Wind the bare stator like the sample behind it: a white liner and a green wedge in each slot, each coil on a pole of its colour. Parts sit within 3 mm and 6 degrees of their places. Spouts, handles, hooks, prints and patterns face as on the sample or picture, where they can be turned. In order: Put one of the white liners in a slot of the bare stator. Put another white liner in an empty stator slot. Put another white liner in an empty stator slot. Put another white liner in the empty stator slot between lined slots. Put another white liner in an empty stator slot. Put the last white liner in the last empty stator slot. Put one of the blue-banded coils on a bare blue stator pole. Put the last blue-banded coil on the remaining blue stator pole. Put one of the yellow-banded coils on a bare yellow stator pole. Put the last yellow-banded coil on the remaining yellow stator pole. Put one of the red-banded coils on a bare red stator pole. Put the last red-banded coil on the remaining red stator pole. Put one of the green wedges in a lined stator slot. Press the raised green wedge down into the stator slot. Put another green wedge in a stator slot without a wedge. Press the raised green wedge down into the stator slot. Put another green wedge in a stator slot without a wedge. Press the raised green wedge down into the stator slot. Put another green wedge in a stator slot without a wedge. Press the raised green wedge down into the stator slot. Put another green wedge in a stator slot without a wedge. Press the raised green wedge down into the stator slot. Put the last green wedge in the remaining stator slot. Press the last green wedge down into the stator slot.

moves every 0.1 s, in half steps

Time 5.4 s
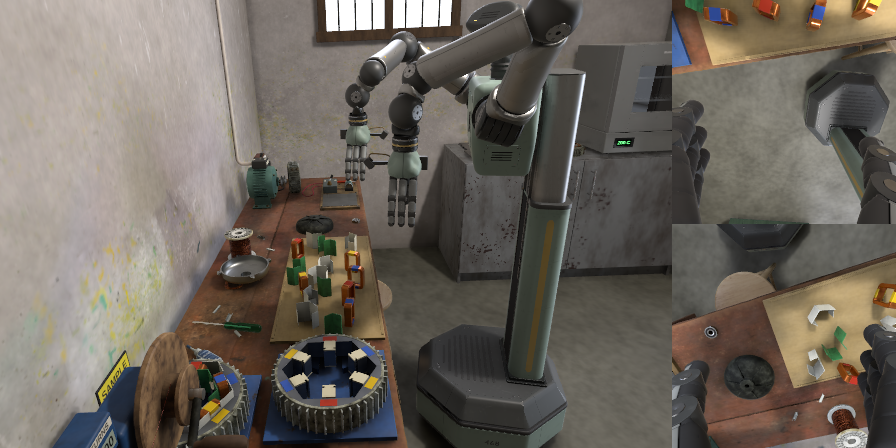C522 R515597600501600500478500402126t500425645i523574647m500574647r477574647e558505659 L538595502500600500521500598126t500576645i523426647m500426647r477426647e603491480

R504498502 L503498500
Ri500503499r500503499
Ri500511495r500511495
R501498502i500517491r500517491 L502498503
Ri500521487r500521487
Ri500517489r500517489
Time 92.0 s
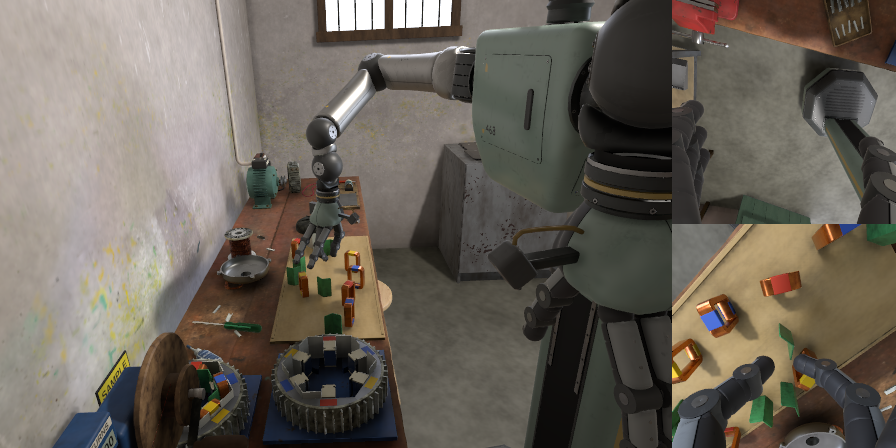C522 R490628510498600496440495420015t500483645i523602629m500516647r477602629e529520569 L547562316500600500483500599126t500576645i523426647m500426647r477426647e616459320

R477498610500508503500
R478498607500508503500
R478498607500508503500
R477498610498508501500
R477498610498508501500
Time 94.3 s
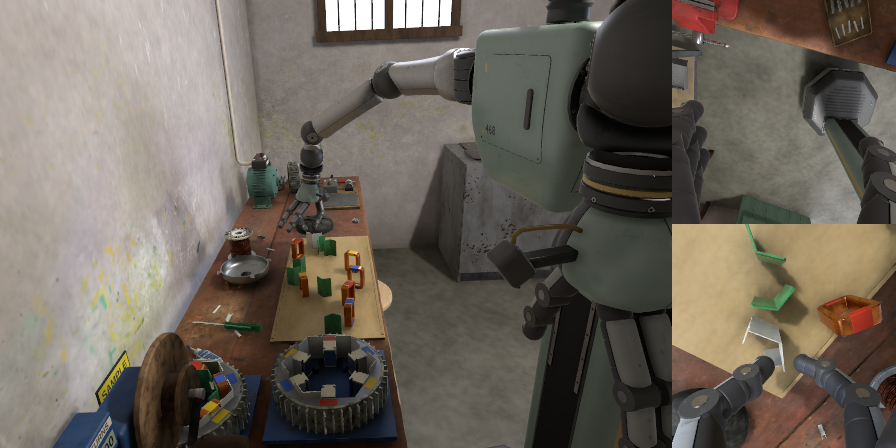C522 R472640589491599492426488434015t500483645i523602629m500516647r477602629e538525573 L547562317500600500483500599126t500576645i523426647m500426647r477426647e616459320

R502496496
hold
hold
hold
R502512499
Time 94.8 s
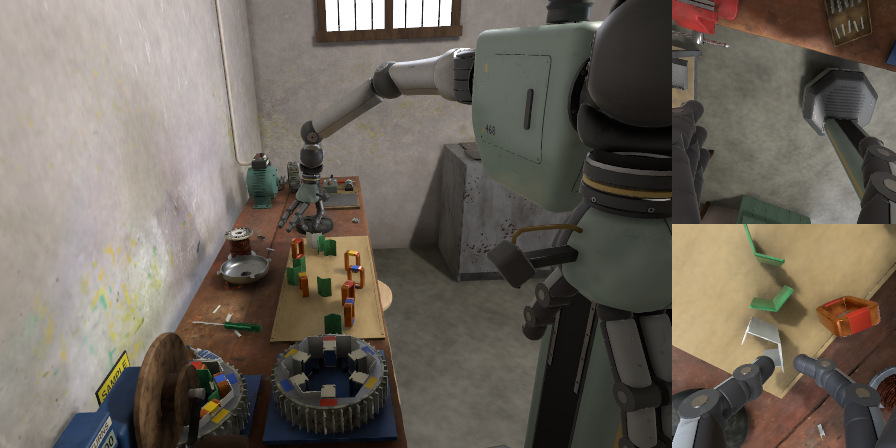C522 R472640589491599492426488434015t500483645i523602629m500516647r477602629e538525573 L547562317500600500483500599126t500576645i523426647m500426647r477426647e616459320

R502526499
R503528500
R502520499
R502510499
hold
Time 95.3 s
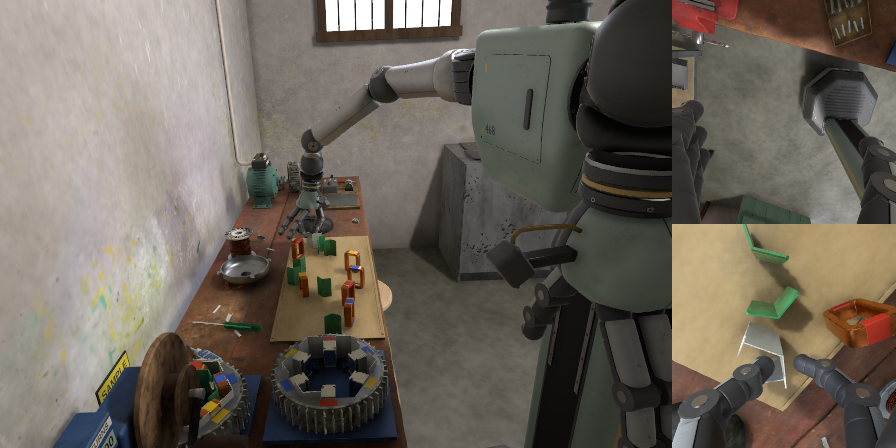C522 R472646589491599492426488434015t500483645i523602629m500516647r477602629e535528572 L547562317500600500483500599126t500576645i523426647m500426647r477426647e616459320

hold
hold
Rt500504500m500496500
Rt500505500m500494500
Rt500505500
Rt500505500m500494500
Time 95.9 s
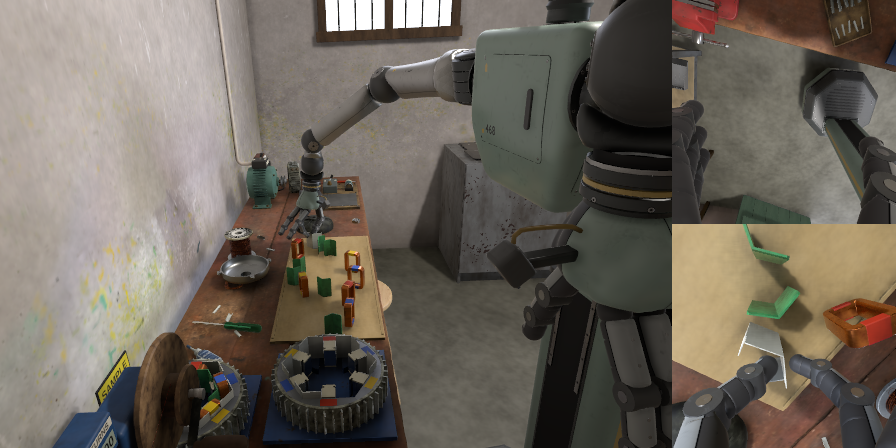C522 R472646589491599492426488434007t500486645i523602629m500511647r477602629e535528572 L547562317500600500483500599126t500576645i523426647m500426647r477426647e616459320

Rt500505500m500494500
Rt500505500m500494500
Rt500505500
Rt500504498i500499501m500493497r500499501
Rt500508496i500496503m500486493r500496503
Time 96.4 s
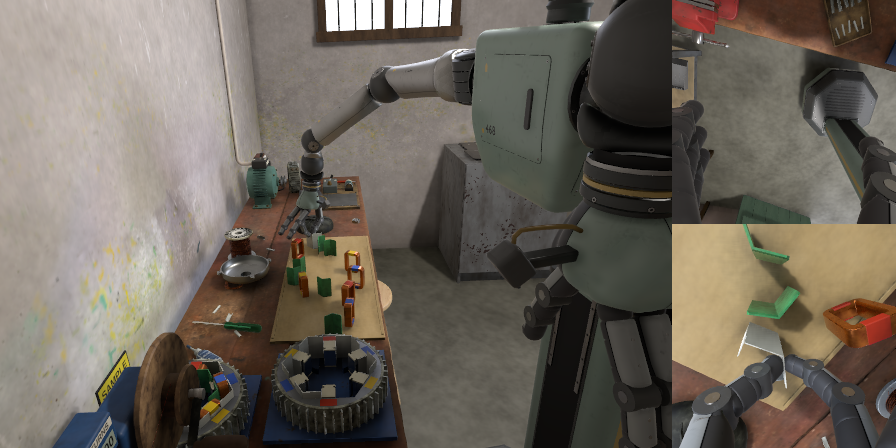C522 R472646589491599492426488434000t500491645i523602629m500507648r477602629e535528572 L547562317500600500483500599126t500576645i523426647m500426647r477426647e616459320

Rt500512493i500494505m500480488r500494505
Ri500494505m500481489r500494505
R502494499t500512494i500494505m500481490r500494505
R502484499i500493505r500494505
R502472499i500493504r500493505
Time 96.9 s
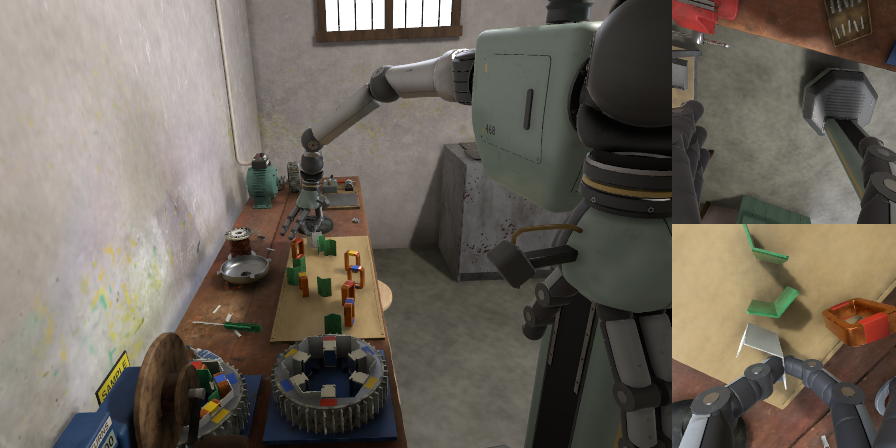C522 R472645589491599492426488434000t500492644i523595635m500505646r477595635e536528572 L547562317500600500483500599126t500576645i523426647m500426647r477426647e616459320

R503458498i500493504r500493504
R502442496i500493504r500493504
R503428498i500494504r500493504
R506424481500498500500i500494503r500493504
R508424453497492500500i500494503r500493504
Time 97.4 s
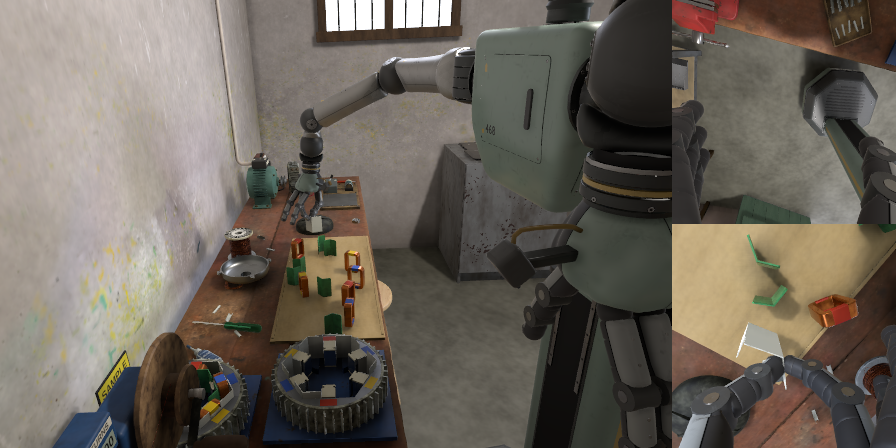C522 R472631588491599492426488434000t500492644i523585641m500505646r477585641e543522576 L547562317500600500483500599126t500576645i523426647m500426647r477426647e616459320

R512438427497488500500i500494503r500494503
R515462408497486500500
R516482395496486501500
R515494391496486501500
R517500392496486501500
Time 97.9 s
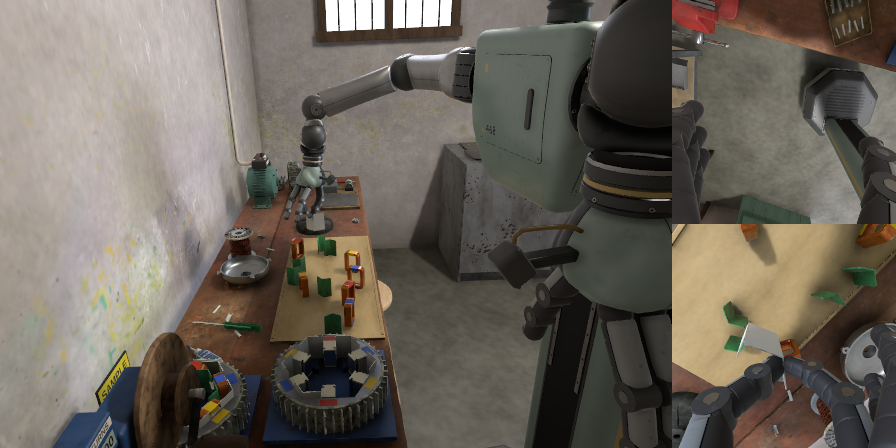C522 R476620562491599488435485425000t500492644i523578645m500505646r477579645e550521579 L547562316500600500483500599126t500576645i523426647m500426647r477426647e616459320

R517498392496486501500
R518498394494486499500
R517498392494486499500
R515498394496486501500e466492487 Le497500500
R515498391496486501500
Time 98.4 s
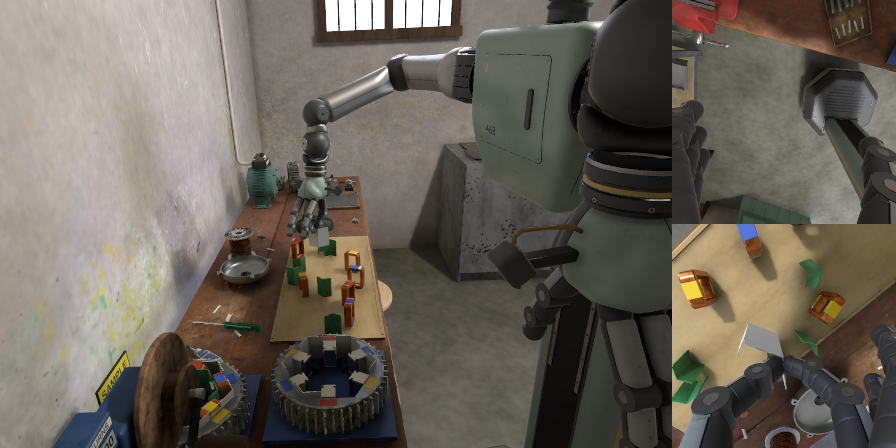C522 R480620533494598483446483418000t500492644i523578645m500505646r477578645e545521577 L547562316500600500483500599126t500576645i523426647m500426647r477426647e616459320

R517498392496486501500
R518500394497486500500
R518498394497486500500
R518498394494486499500e440494467
R515498394494486499500e435492460
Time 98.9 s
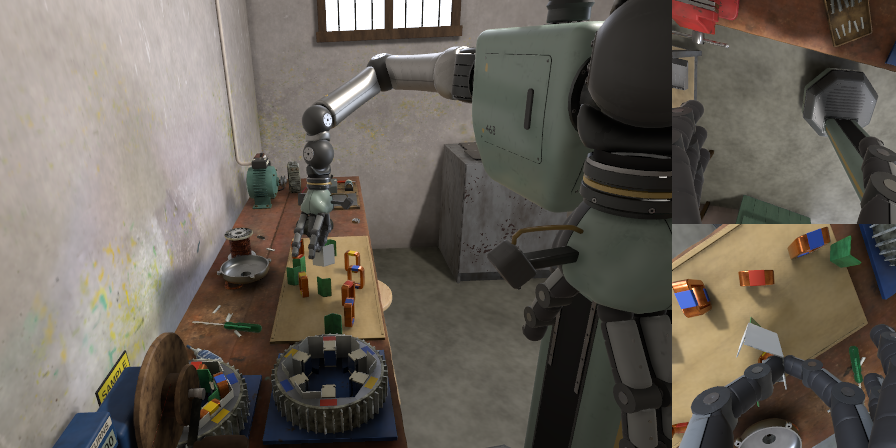C522 R484620506496598480456481412000t500492644i523578645m500505646r477578645e531520570 L547562316500600500483500599126t500576645i523426647m500426647r477426647e616459320

R515498394496486501500e433496454
R518500394496486501500e434500449
R518498394494486499500
R517498392496486498500
R517498392497486500500
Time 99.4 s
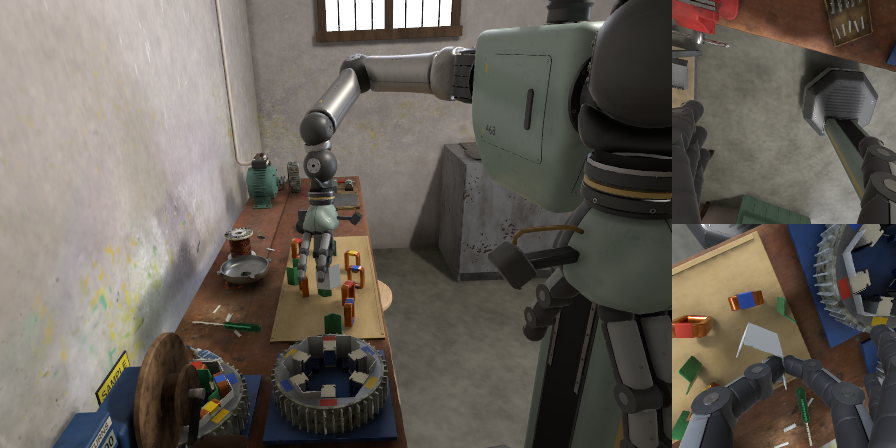C522 R489620474500597476469477408000t500492644i523578645m500505646r477578645e512519555 L547562316500600500483500599126t500576645i523426647m500426647r477426647e616459320

R515498391496486501500
R517498392494486499500e441504417
R518500394496486498500
R516498395496486498500
R516498395496486498500
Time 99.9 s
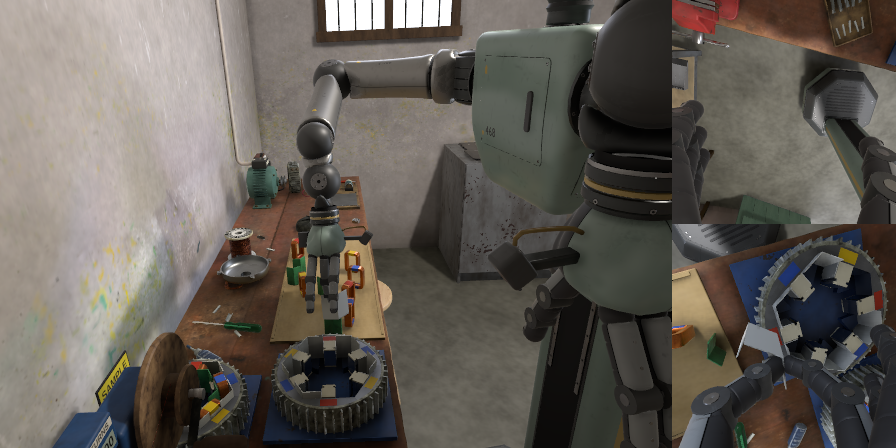C522 R493620444505596473481475405000t500492644i523578645m500505646r477578645e497522531 L547562316500600500483500599126t500576645i523426647m500426647r477426647e617459320

R516498395496486501500e466510404
R518500394496486501500e472508402
R516500398496488498500e480510406
R516502405496488498500e486510412
R514506416496490498500e492510420
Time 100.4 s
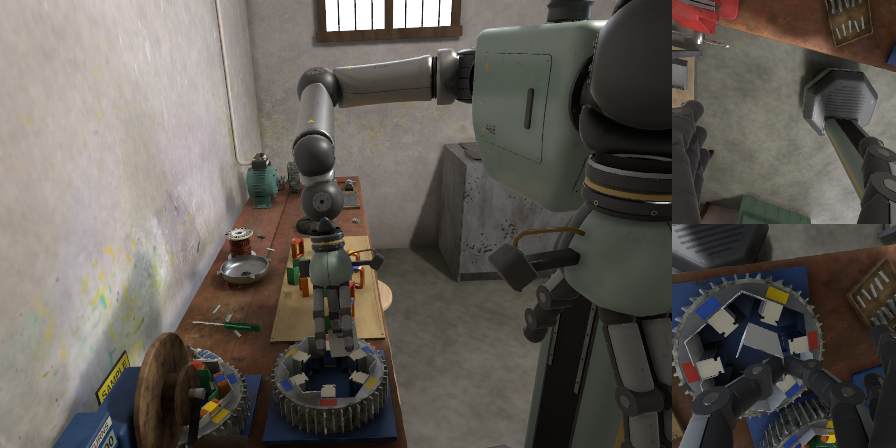C522 R497620417509595472492472404000t500492644i523578645m500505646r477578645e490524505 L547562316500600500483500599126t500576645i523426647m500426647r477426647e616459320

R512514435497492500500
R508520453
R505524472498498501500
R503522490
R502516499
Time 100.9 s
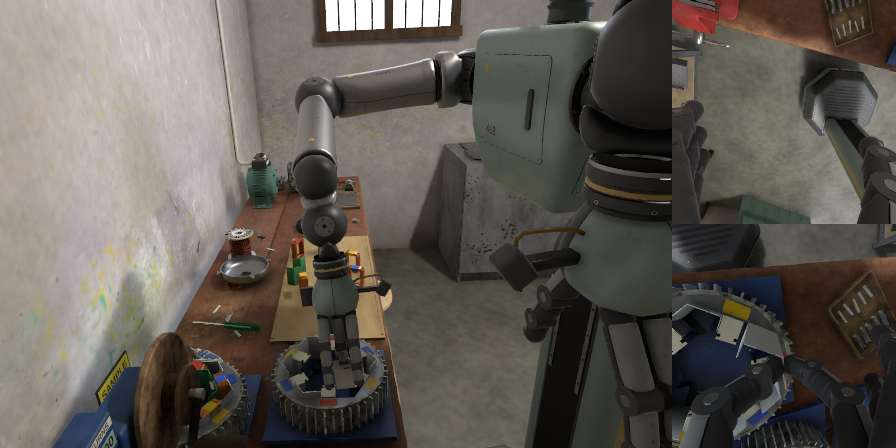C522 R499626403511595471497471404000t500492644i523578645m500505646r477578645e490529493 L547562316500600500483500599126t500576645i523426647m500426647r477426647e616459320

hold
hold
hold
hold
R502498503
R502500506
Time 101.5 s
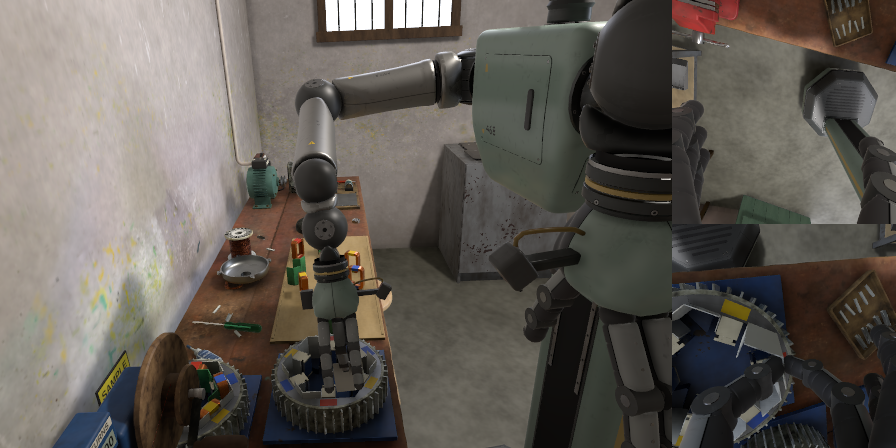C522 R499627403511595471497471404000t500492644i523578645m500505646r477578645e490529493 L547562316500600500483500599126t500576645i523426647m500426647r477426647e616459320

hold
hold
hold
R501506502497498500500
R503514500
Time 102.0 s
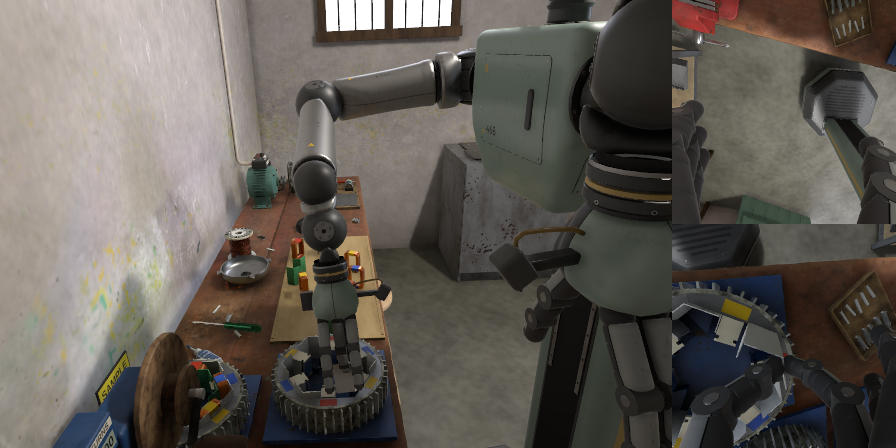C522 R499628403512595470497470405000t500492644i523578645m500505646r477578645e490530493 L547562316500600500483500599126t500576645i523426647m500426647r477426647e616459320

R502514503
R502510503
R499504506501500502500
R497500507505500504500
R500498503513500508500
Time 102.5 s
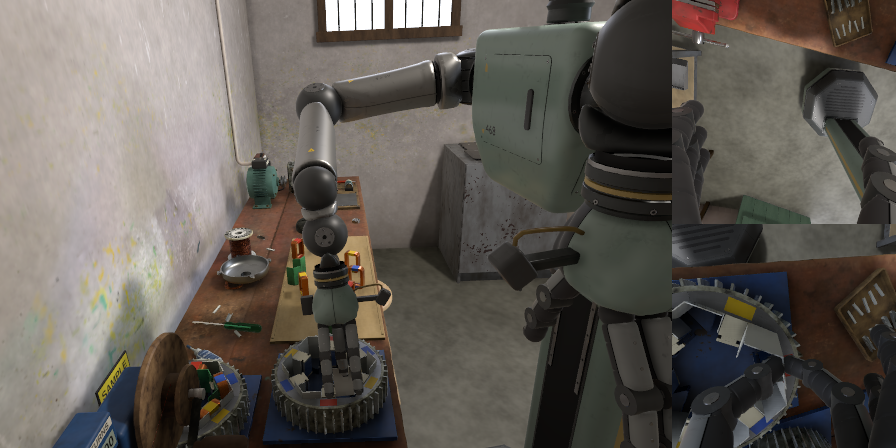C522 R499630404511595471498472404000t500492644i523578645m500505646r477578645e490531493 L547562316500600500483500599126t500576645i523426647m500426647r477426647e616459320

R505500497521500512500
R509500491525500514500
R509502489523500515500
R505506494514500510500
R504510499
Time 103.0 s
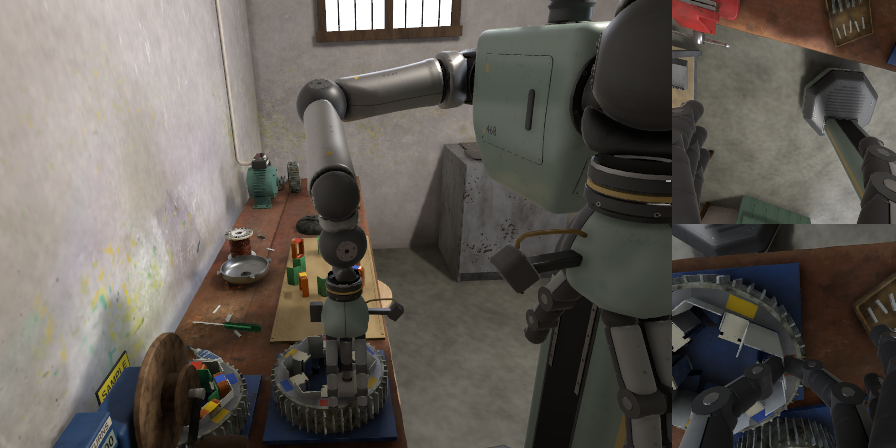C522 R500632402500599490500490401000t500492644i523578645m500505646r477578645e492528476 L547562316500600500483500599126t500576645i523426647m500426647r477426647e616459320

hold
hold
hold
hold
hold
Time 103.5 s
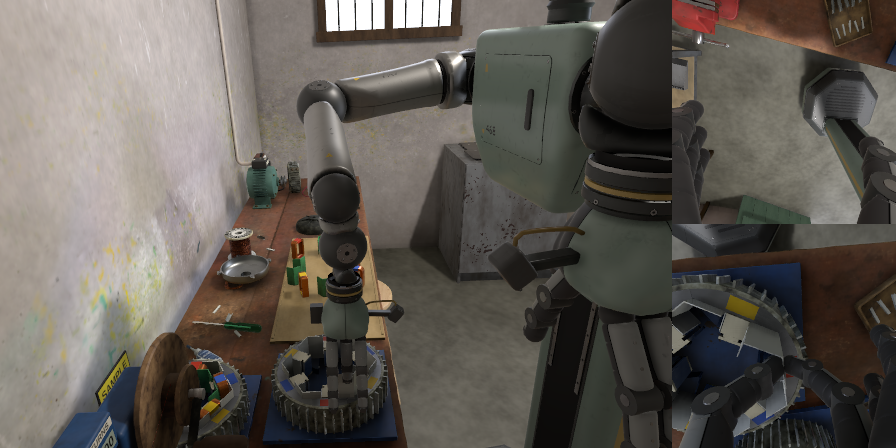C522 R500632402500599490500490401000t500492644i523578645m500505646r477578645e492529476 L547562316500600500483500599126t500576645i523426647m500426647r477426647e616459320

hold
R502510503501500502500e503502493
R502520503500500503500e503506490
R501528502
R501532502
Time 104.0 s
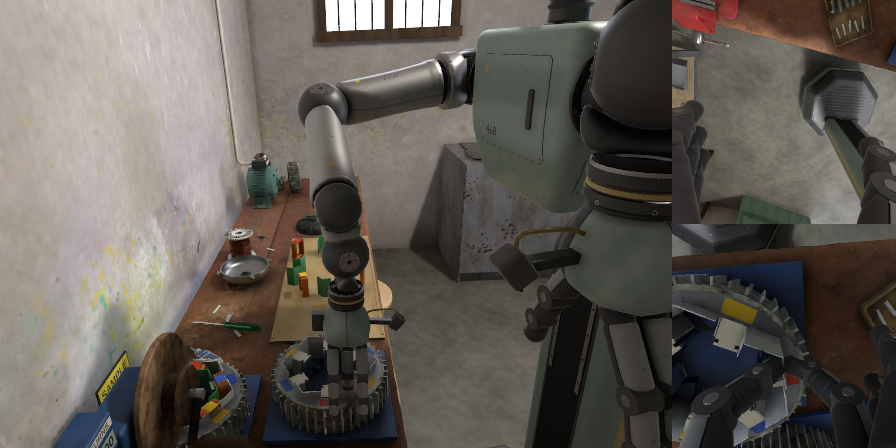C522 R500637402499599490500490401000t500492644i523578645m500505646r477578645e493530474 L547562316500600500483500599126t500576645i523426647m500426647r477426647e616459320

R501528502
R502524503
R502516503
R502510503
hold
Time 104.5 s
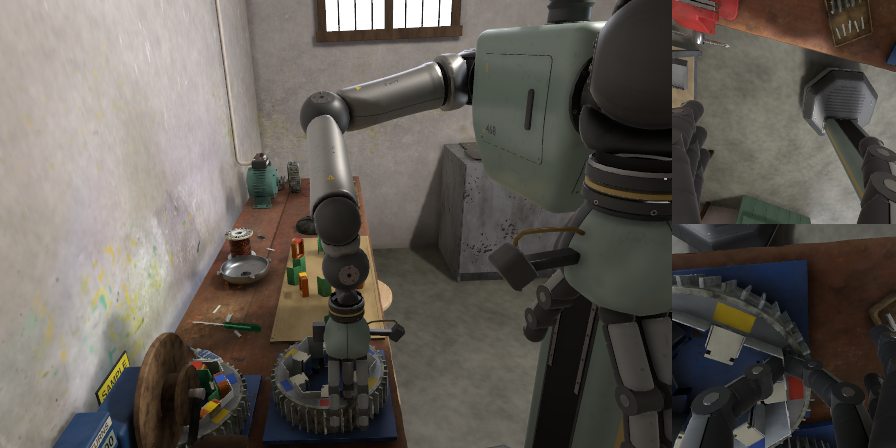C522 R500642402499599490500490401000t500492644i523578645m500505646r477578645e493534474 L547562316500600500483500599126t500576645i523426647m500426647r477426647e616459320

hold
R501502502
hold
R501498502
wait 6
Rt500511494m500482490
Rt500510495m500483491r500499500
Rt500504497m500492496
R502500503t500498500m500502500r500501500
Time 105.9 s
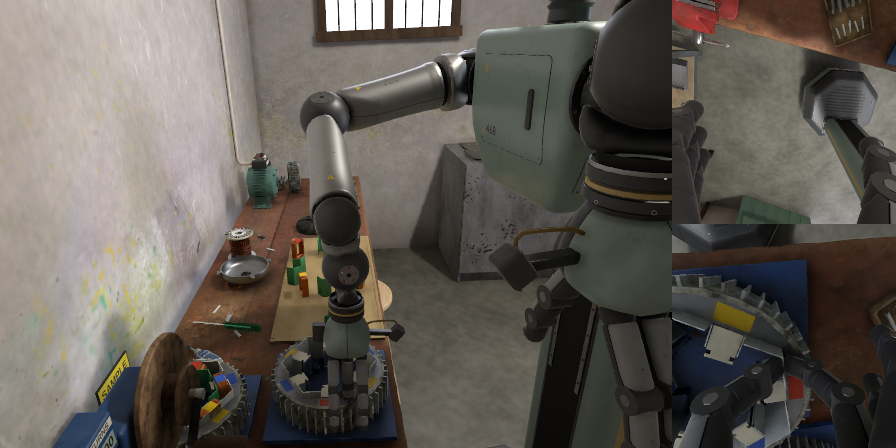C522 R500642402499599490500490401000t500492644i523578645m500505646r477577645e493534474 L547562316500600500483500599126t500576645i523426647m500426647r477426647e616459320

Rt500498500r500501500
Rt500498500m500502500
R501498502t500498500m500502500
Rt500498500m500502500
R501490502t500495500i500503499m500506500r500503499
R502482503t500491500i500513493m500509500r500513493
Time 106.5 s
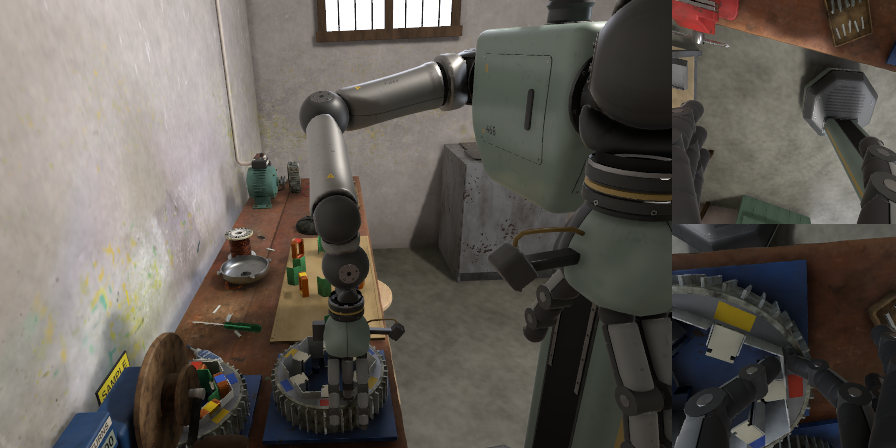C522 R500641402499599490500490401006t500487644i523580644m500511646r477580644e493533474 L547562316500600500483500599126t500576645i523426647m500426647r477426647e616459320

R503466508t500488500i500517491m500511500r500514492
R503452515t500487501i500516490m500512501r500513492
R501448536500504500500t500487501i500513491m500512501r500511492
R503452566502506499500t500487500i500508493m500512500r500509493
R503466591502506499500t500487500i500506495m500512500e487472575
